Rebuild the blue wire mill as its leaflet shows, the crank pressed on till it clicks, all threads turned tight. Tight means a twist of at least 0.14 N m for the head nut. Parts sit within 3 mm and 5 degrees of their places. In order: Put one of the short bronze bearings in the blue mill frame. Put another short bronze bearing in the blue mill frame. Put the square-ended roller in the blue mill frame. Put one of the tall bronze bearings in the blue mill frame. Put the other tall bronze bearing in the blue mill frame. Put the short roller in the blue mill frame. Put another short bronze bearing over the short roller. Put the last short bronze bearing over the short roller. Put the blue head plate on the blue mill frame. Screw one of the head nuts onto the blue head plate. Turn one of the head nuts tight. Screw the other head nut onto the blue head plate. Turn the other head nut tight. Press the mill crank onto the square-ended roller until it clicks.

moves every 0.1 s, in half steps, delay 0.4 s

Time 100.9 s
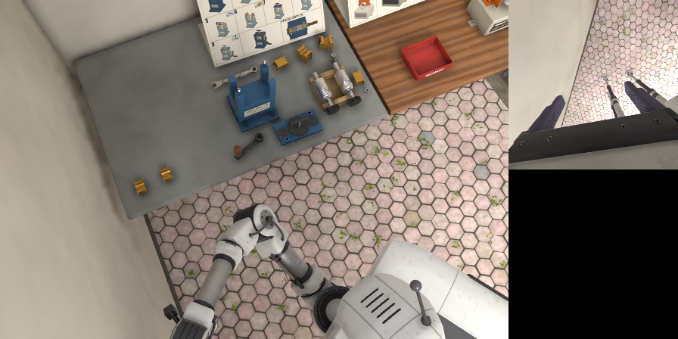C571 R460839255500600500557500582110e494824327

hold
R500496500
R500490500e500490500
R500478500e500478500
R500468500e500466502
R500458500e500458500
R500450500e500452498
R500444500e500450496
R500446500e500452496
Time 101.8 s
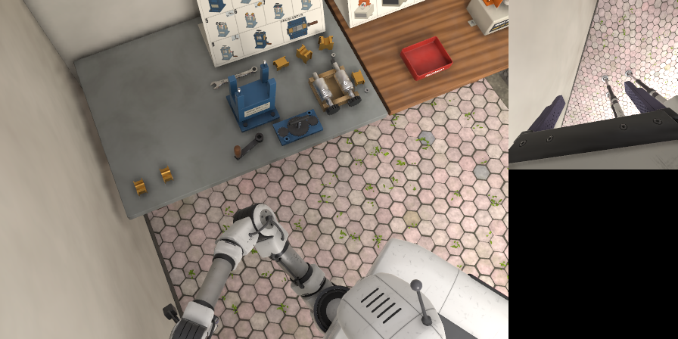C571 R460836255500600500557500582110e494821327

R500456500e500456500
R500460500e500458502
R500458500e500456500
R500456500e500456500
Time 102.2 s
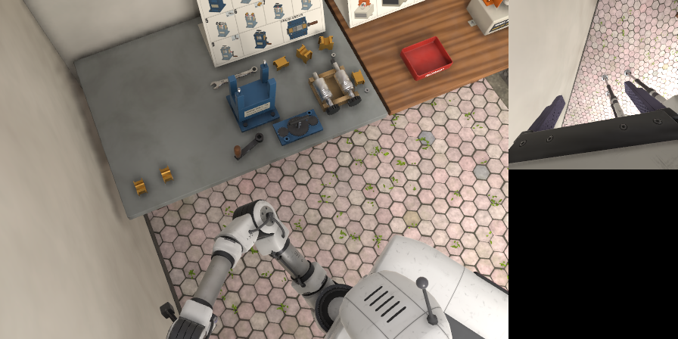C571 R460827255500600500557500582110e494813327

R500456500e500456500
R500454500e500456500
R500456500e500456500
R500456500e500456500
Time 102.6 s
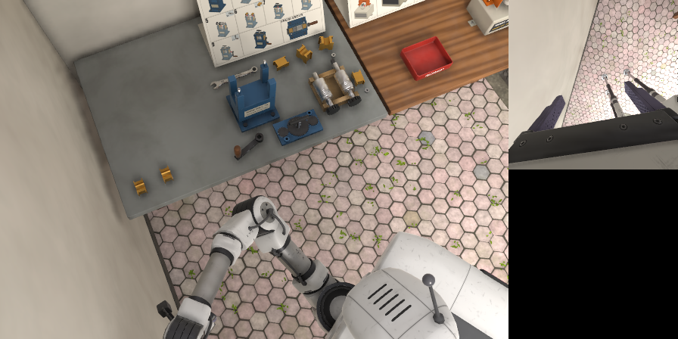C571 R460817255500600500557500582110e494802327

R500456500e500456500
R500458500e500458500
R500460500e500458500
R500460500e500458500
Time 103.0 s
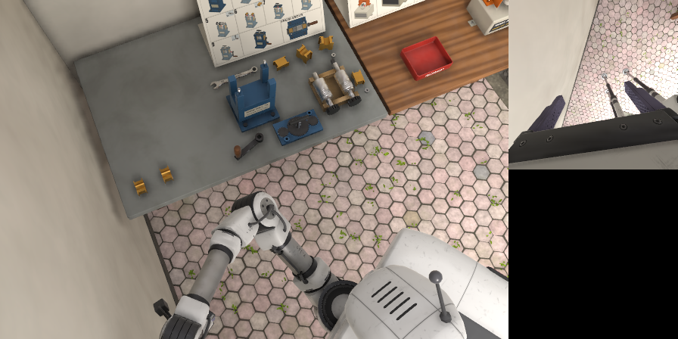C571 R460809255500600500557500582110e494795327

R500458500e500458500
R500458500e500458500
R500460500e500458500
R500460500e500458500
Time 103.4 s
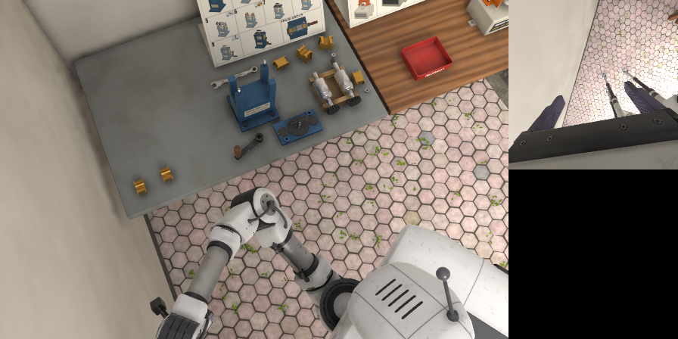C571 R460799255500600500557500582110e494784327

R500460500e500460502
R500466500e500462504
R500476500e500470504
R500488500e500484502
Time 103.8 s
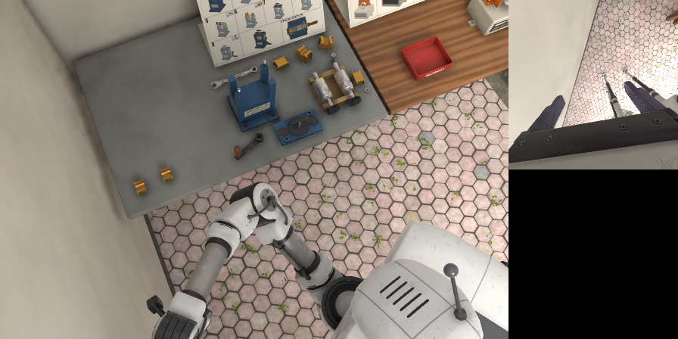C571 R460792255500600500557500582110e494778327

hold
hold
B501500498
B505499491
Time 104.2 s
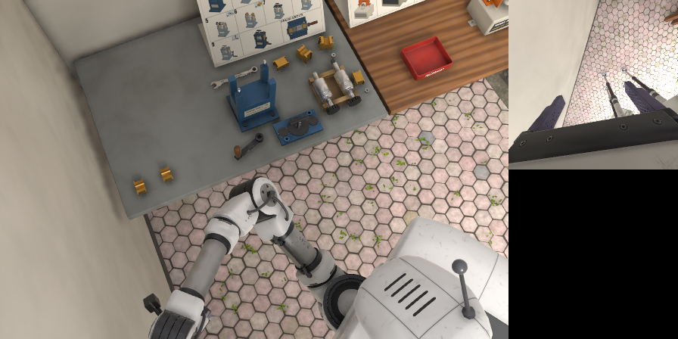C571 R460785255500600500557501582110e494770327

B513497479
B521494464
B529491451
B535489440
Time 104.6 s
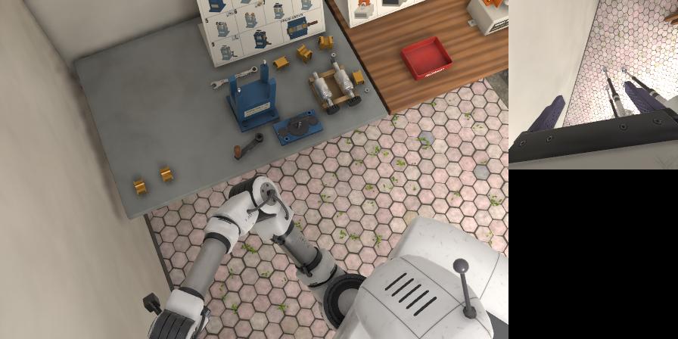C571 R459784256500600500557500582110e494770327

B540488432
B543487426
B545486423
B545485423
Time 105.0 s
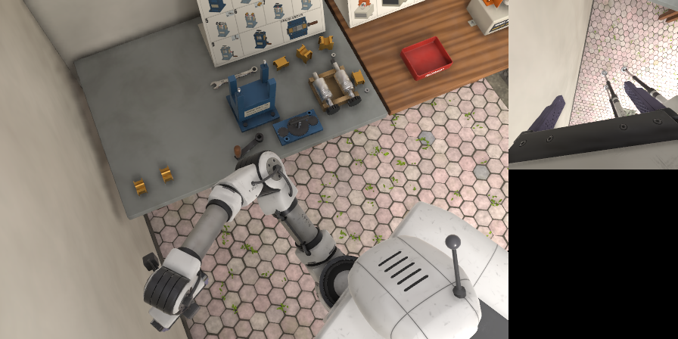C571 R456784278500600500566500575110e497769342

B543486426
B539487432
B534489440
B528492450
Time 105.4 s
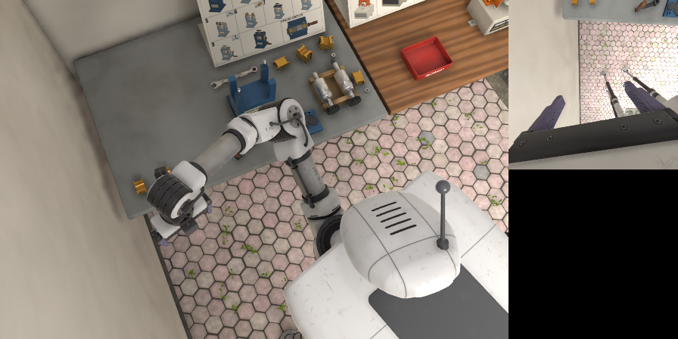C571 R456784322500600500580500560110e510770375

B522494462
B514497476
hold
hold
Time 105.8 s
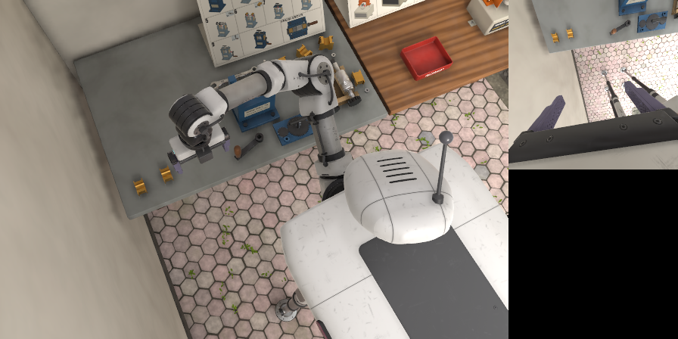C571 R466784363500600499590501543110e531770408

hold
hold
hold
hold
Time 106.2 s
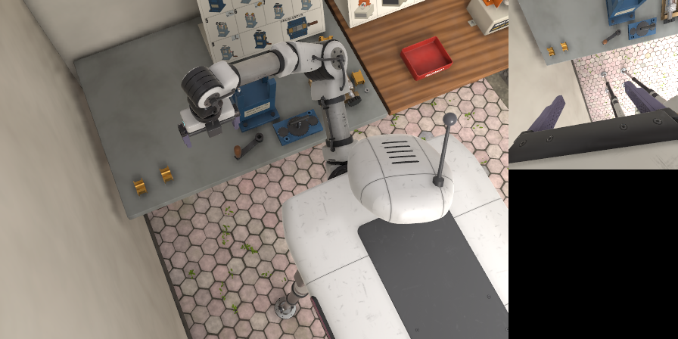C571 R468784372500600499592501539110e536770414

hold
R485530505500500500460
R469564511500500500460
R454596516500500500460
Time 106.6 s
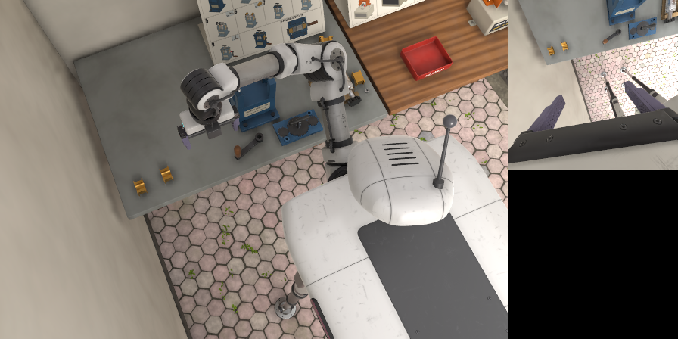C571 R468784371500600500592500539110e536769413

R446610517
R442618516
R442618518500500500460
R442620518500500500469
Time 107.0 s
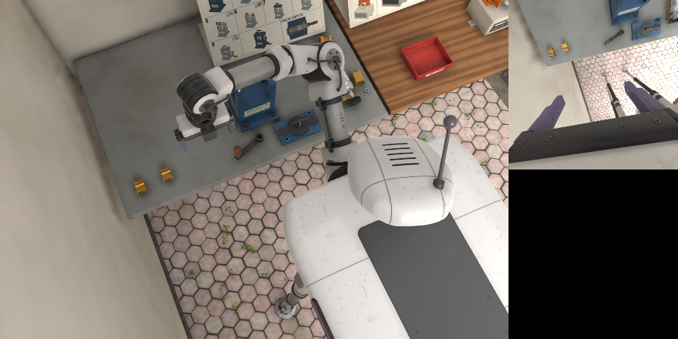C571 R464793372500600500592500539110e535772415

R442620518
R440620518
R440618518
R440620518
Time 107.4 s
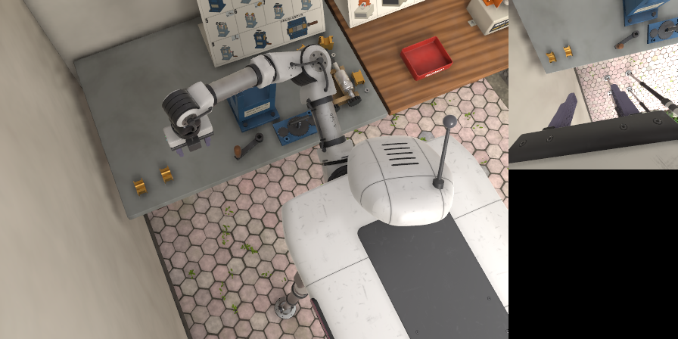C571 R451820376501600500592500539048e527786419

R442620518
R442620520
R442618520
R440618518
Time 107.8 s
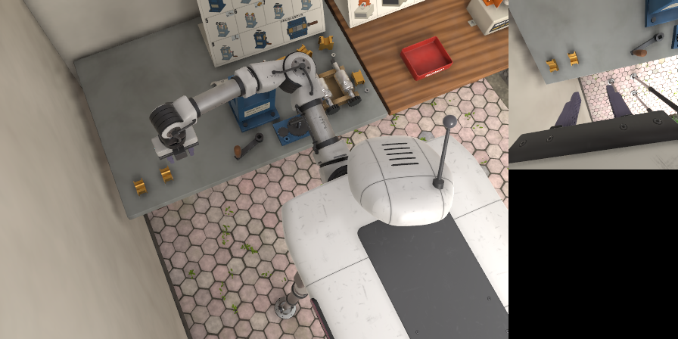C571 R440841379501600500592499538048e521795420

R444612517
R461592512
R479568508
R491536505
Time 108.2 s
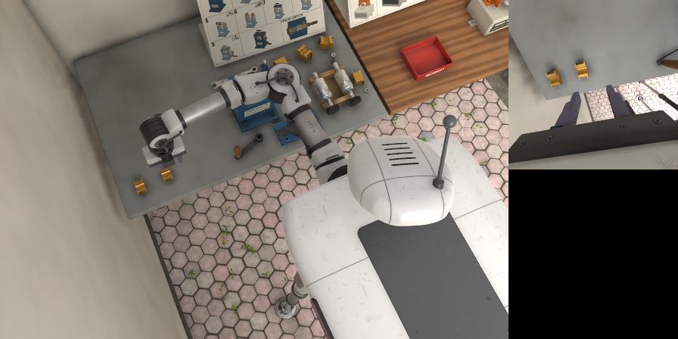C571 R429865383501600500592499538048e513807419

hold
hold
hold
hold
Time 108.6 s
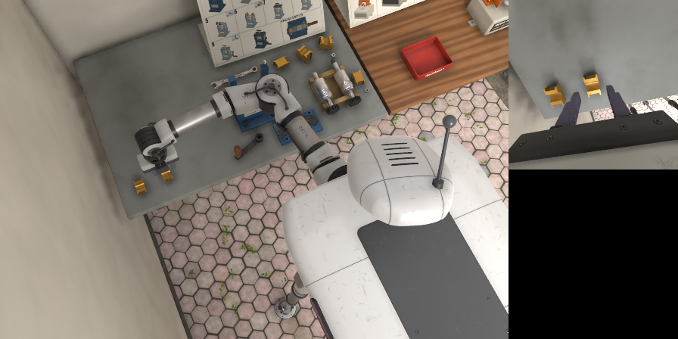C571 R422883385501600500592500538048e507817417

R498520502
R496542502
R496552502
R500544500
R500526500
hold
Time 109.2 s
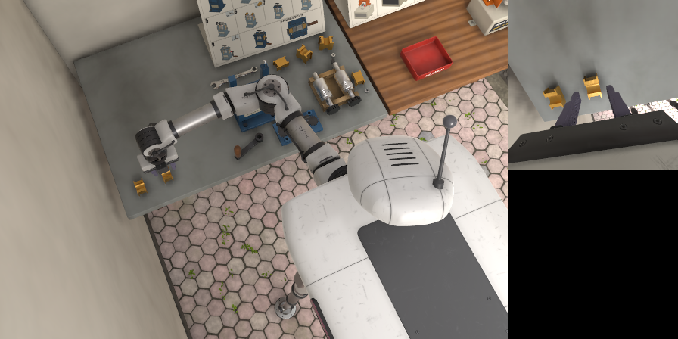C571 R421886386500600500592500538048e506820417

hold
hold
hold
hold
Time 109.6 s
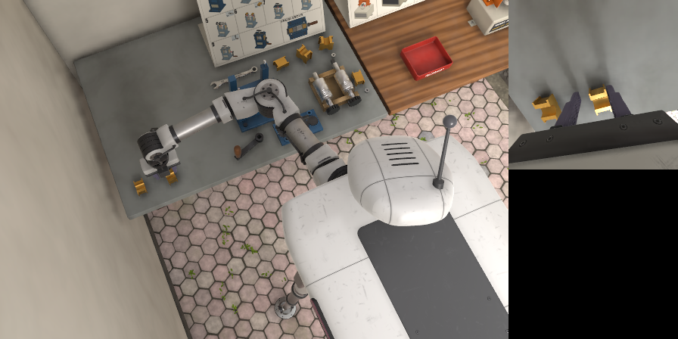C571 R421893386500600500592500538048e506823416

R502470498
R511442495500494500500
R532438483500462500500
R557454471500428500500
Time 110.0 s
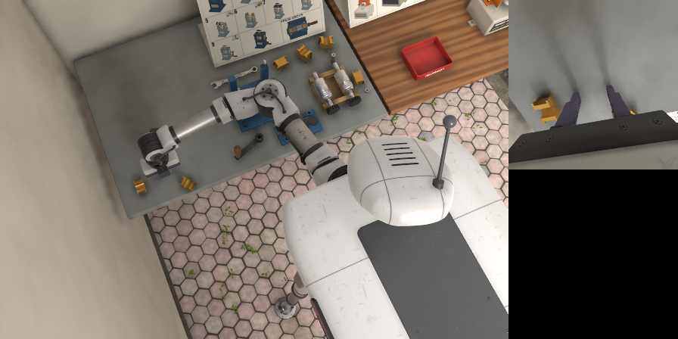C571 R421893386500600500592500538048e506823416

R572470463500408500500
R572484463500408500500
R551518473500436498500
R528550485498468498500
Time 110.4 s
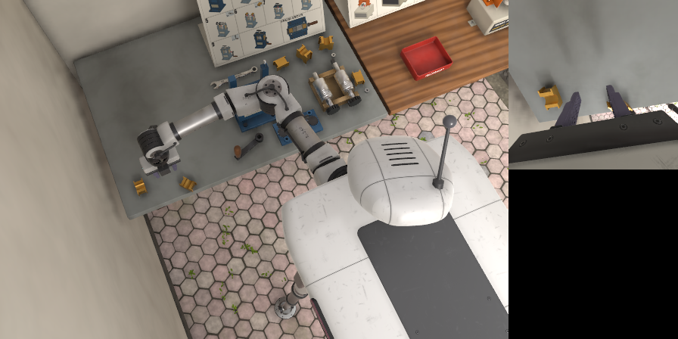C571 R424885384500600500588500547048e508818418

R509564493
R504556498
R500532500
hold
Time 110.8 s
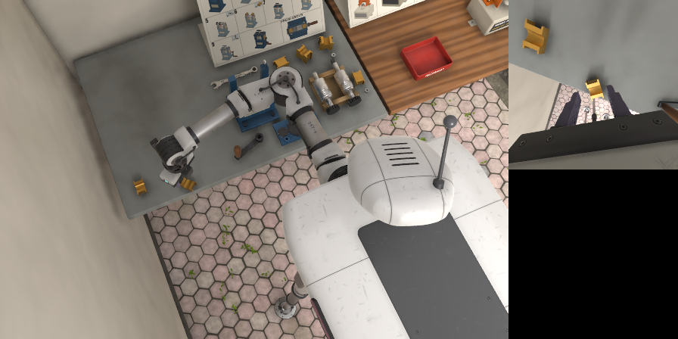C571 R437884377500600501546500589048e516817422

hold
hold
R500504502
R500508502502500500460
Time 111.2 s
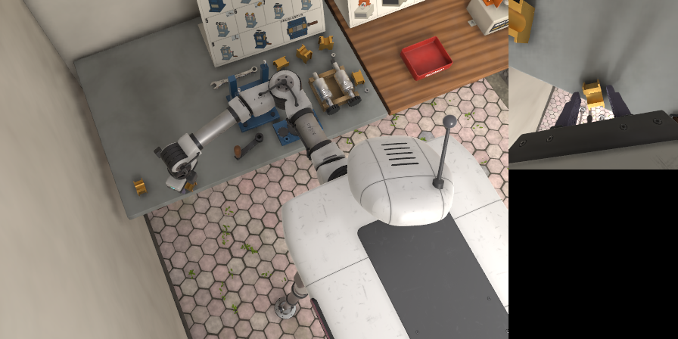C571 R438893377500600500544500590048e516821422

R500508502500500500460
R500502500500500500460
R502500500500500500460
hold
hold
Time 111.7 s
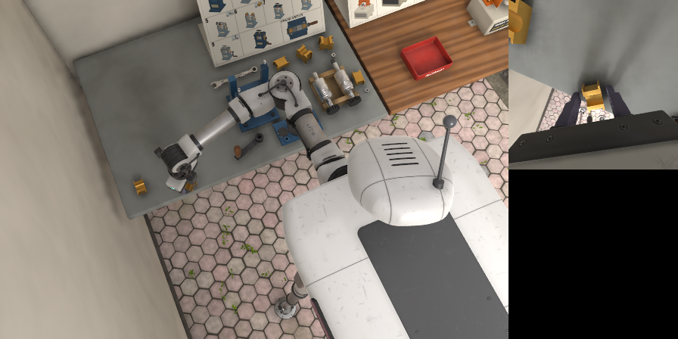C571 R438894377500600500544500590040e516822422

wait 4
R502472502
R505442509500502500500e513476507
R519418534500510502500e539464514
R537412558500520502500e562462522
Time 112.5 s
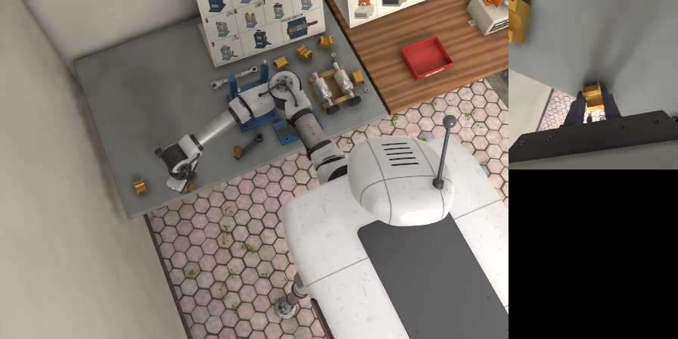C571 R438894377500600500544500590028e516822422

R549406577500526502500e580454524
R554404582498528502500
R556406584498530502500
R554406584500530502500
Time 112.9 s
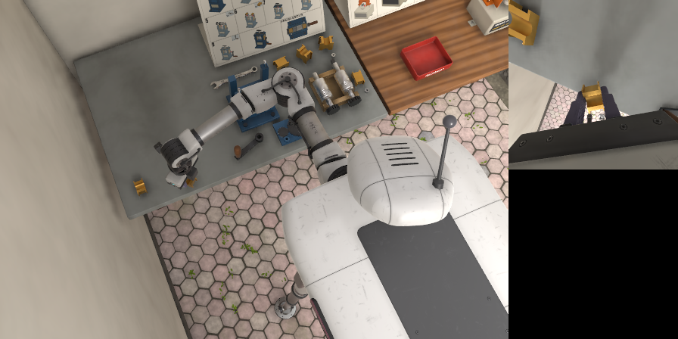C571 R441882381499600500548500588028e523815425

R554406584500528502500
R554406584500528502500
R554406586500528502500
R554408584500528502500
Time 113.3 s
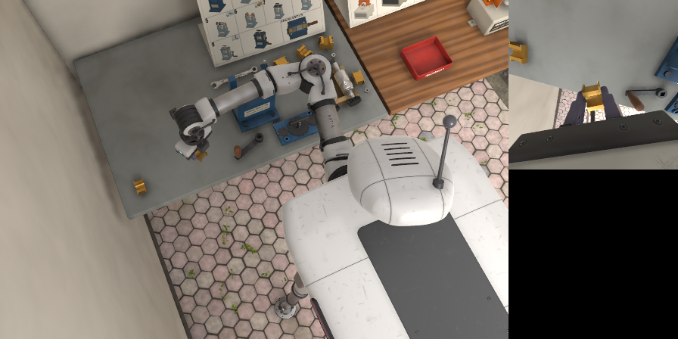C571 R450865396498600499563502578028e537808428

R554408584500528502500
R556416586502530502500
R559456592502528502500
R559502592502526502500
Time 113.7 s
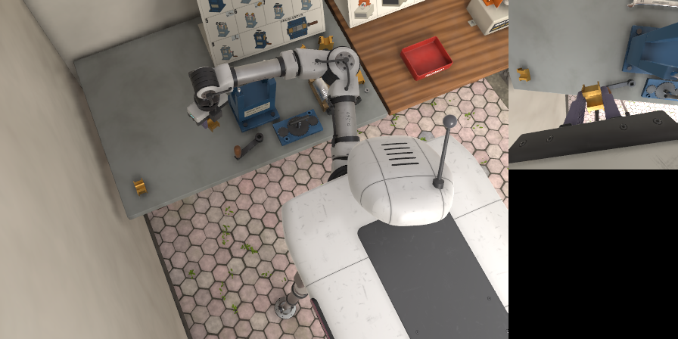C571 R463844415495600500579504562028e556798427

R545534571500520502500
R526538541500512502500
R510524517
hold
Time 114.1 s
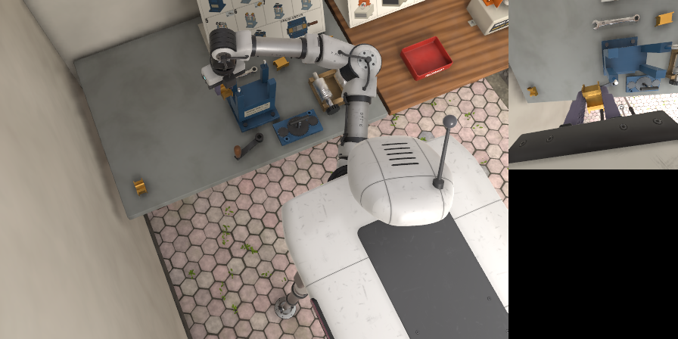C571 R473831431494600501588505547028e565794425

R500500500
hold
R500502500
R500512500
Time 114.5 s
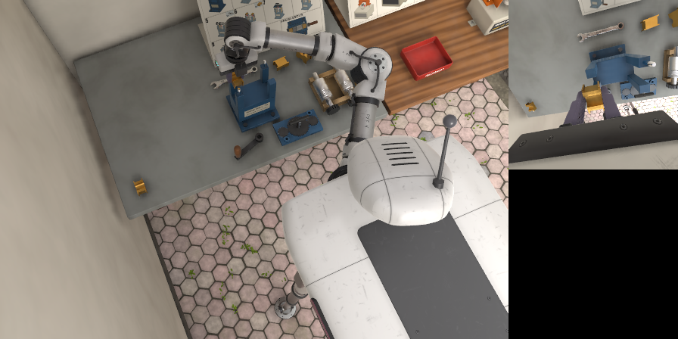C571 R479837441493600501592506538028e571798425

R498524502
R498530502
R498528502
R500518500498500500500
hold
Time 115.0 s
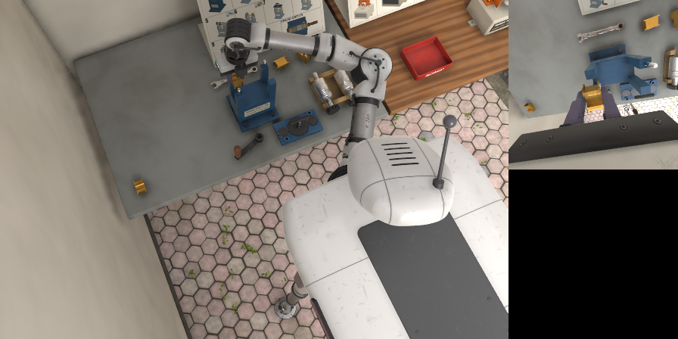C571 R479840441493600502592506538028e571799425

hold
hold
hold
hold
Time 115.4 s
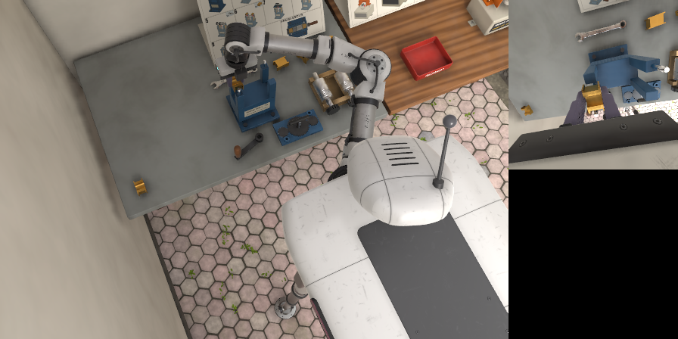C571 R479844441493600501592507538028e571801426

R500502500
R500506500
R500510500
R500508500
R498506498
R498504496
R498504496
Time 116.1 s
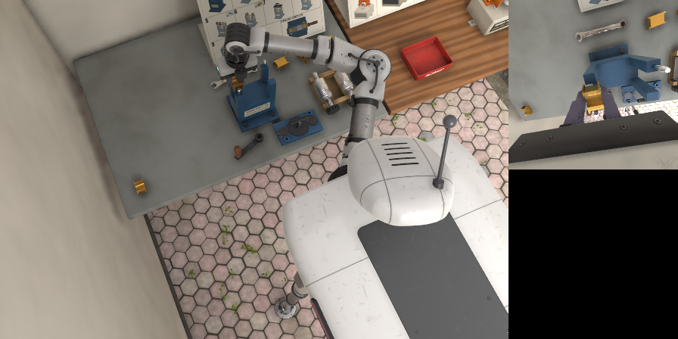C571 R479845441493600501592506538028e572802426

R498502496500500498500
R498504498499500494500
R498504498497500492500
R498506498497500492500
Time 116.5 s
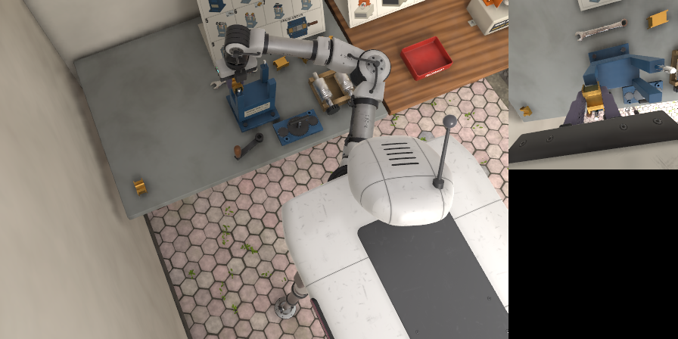C571 R479846441493600501592506538028e572802426

R498508498497500492500
hold
hold
hold
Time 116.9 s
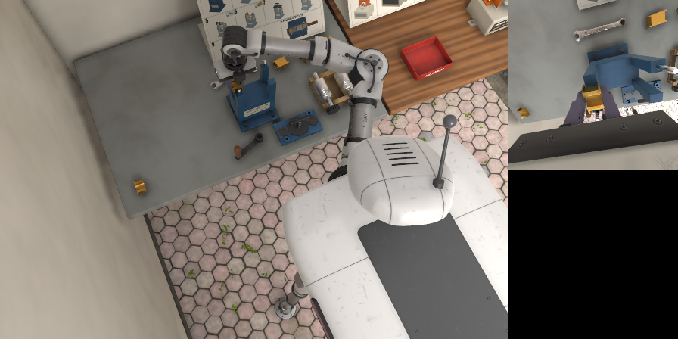C571 R478847441497600500592503538028e569801427

R498522498
R498544498
R498560498
R498560498
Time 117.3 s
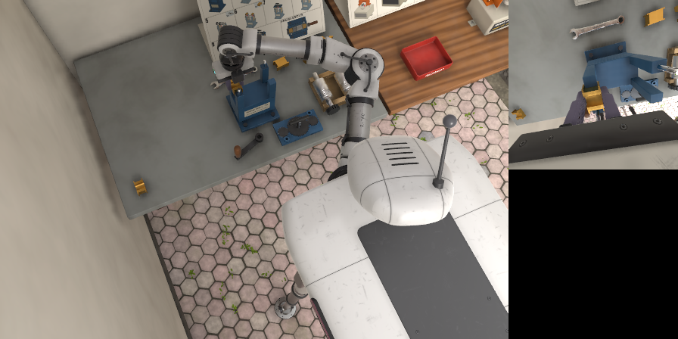C571 R478848441500600499593500538028e567801427

R498560498
R498554498
R498542498
R498528498
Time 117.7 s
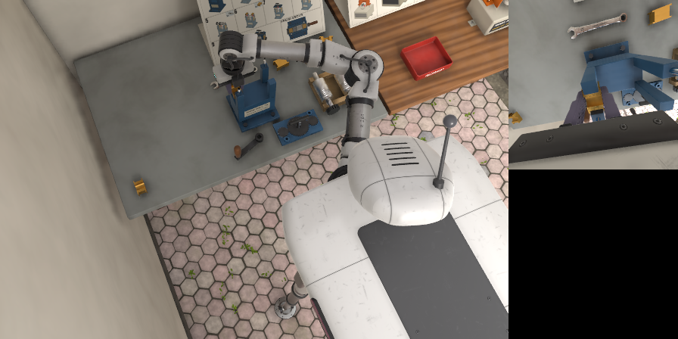C571 R478855441500600499593500538028e568805427

hold
R498504498
hold
hold
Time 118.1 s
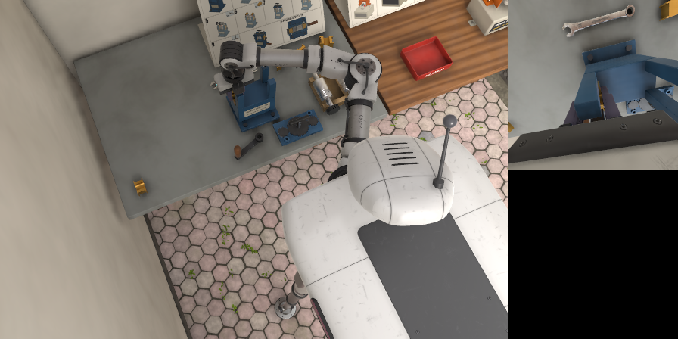C571 R478867441500600499593500538028e568811428

R500500500500500500500
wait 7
R500500500500500500510
R500500500500500500508
hold
hold
R500494500
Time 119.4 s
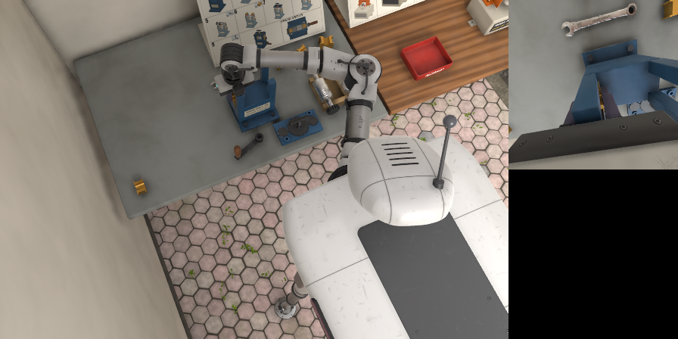C571 R478868441500600499593500538028e568811428

R500468500
R500436498
R500408500
R498394500500500500511
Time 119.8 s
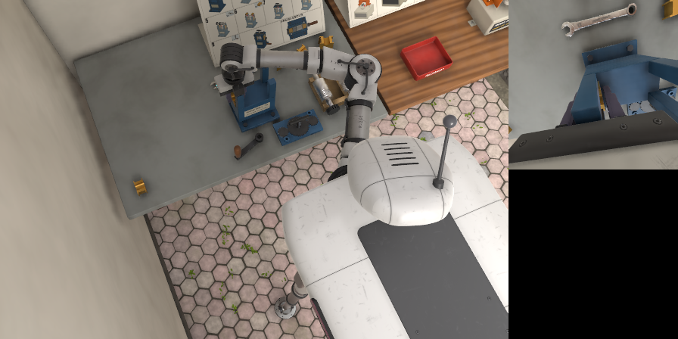C571 R478867441500600499593500538036e568811428

R490392495
R475408486
R441462468502500500500
R406516451504500500500
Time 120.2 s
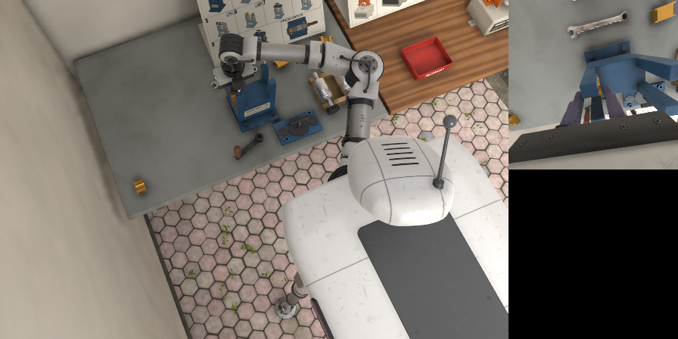C571 R478854441500600500593500538036e568805427

R387548441506500501500
R385552439506500503500
R387550439
R390552437504500502500
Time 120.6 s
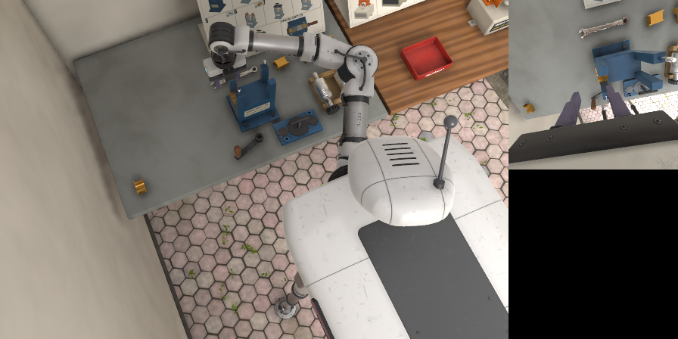C571 R468841435499600501593500538047e557797427

R390552433506500503500
R397552428506500503500
R406550416506500505500
R417552405506500505500
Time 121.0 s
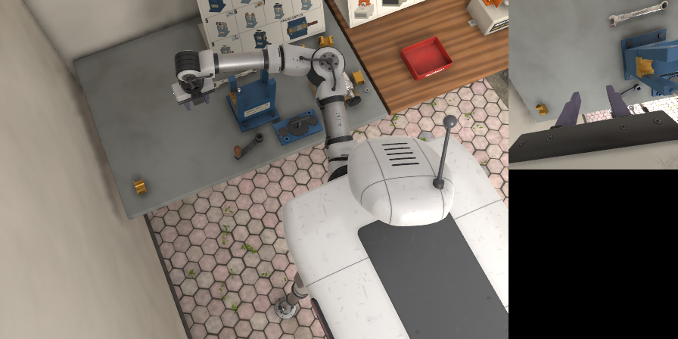C571 R447850424499600503593500538047e541799427

R424552398506500505500
R426550396506498503500
R428550394
R428550396504500502500
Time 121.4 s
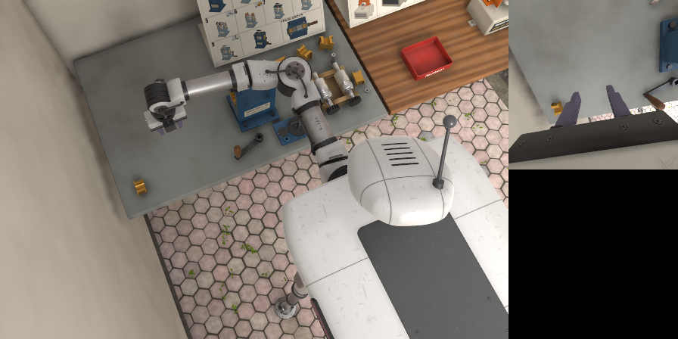C571 R425862405497600508593500538047e516804420

R431552401506500503500
R440554414
R463564444502500502500
R484572476
